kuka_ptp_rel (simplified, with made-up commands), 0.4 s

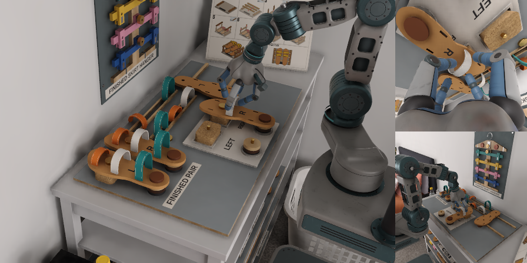R joints 58 -73 -7 129 10 44 2, 476 -100 107, 27 -6 -96, 96 11 26, 34, tips 0 -26 157, 47 0 158, 0 27 158, -47 0 158. Torso joints 501. Base. Camera 37 1078 876, 34 -73 -59, -88 -47 6

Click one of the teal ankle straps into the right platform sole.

PTP_REL {A1 -1.08, A2 -2.56, A3 3.63, A4 -15.59, A5 3.77, A6 13.70, A7 -1.03}
GRIP(33.7)
SET_torso({t1 0.9})
